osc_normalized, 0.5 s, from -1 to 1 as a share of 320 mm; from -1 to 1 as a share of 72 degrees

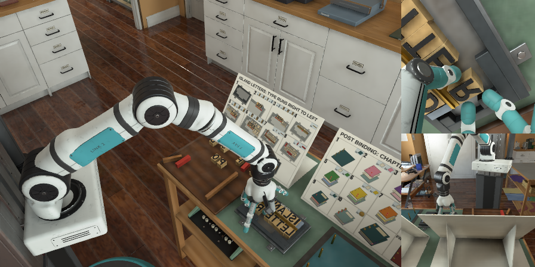R 664 -73 38, 0 0 -100, -39 92 0, 35, tips 0 -26 147, 108 -35 134, 15 20 147, -15 20 147, -107 -35 134. Base. Camera 288 -684 1057, 21 70 -68, 94 -33 -5

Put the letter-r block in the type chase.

[-0.010, -0.007, 0.010, -0.155, -0.060, -0.016, 0.56, 0.000, 0.003, -0.001, 0.004, 0.000, -0.004, -0.001, -0.004, 0.000, -0.001, -0.003, -0.001, -0.008, -0.003, -0.006, 0.000, 0.000, 0.000]
